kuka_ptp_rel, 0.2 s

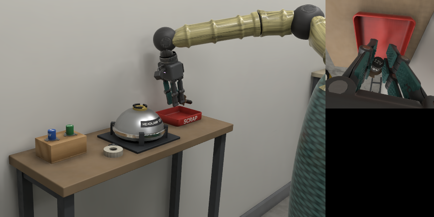R joints 118 18 63 83 110 90 -35, 818 -40 86, 1 -26 -96, 100 2 0, 21. Torso joints 504. Camera -342 824 466, 79 -55 -28, -56 -83 5

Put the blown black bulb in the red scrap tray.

PTP_REL {A1 -0.97, A2 -0.09, A3 -0.44, A4 0.27, A5 -0.67, A6 -1.02, A7 0.43}
GRIP(15.7)
